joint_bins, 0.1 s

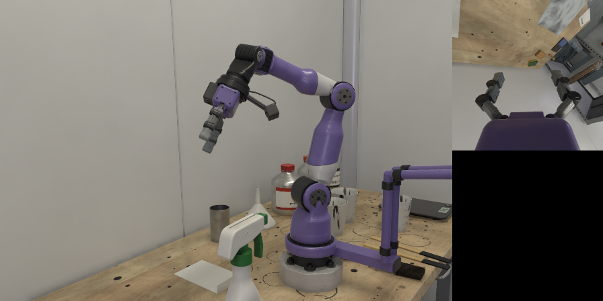R joints 34 -22 95 -44 69 -114, 265 -74 1252, 57 -9 -82, 68 62 40, 82. Camera 785 449 1372, -73 -66 -17, -67 75 -3

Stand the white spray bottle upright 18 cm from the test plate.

111 131 128 156 129 139 255
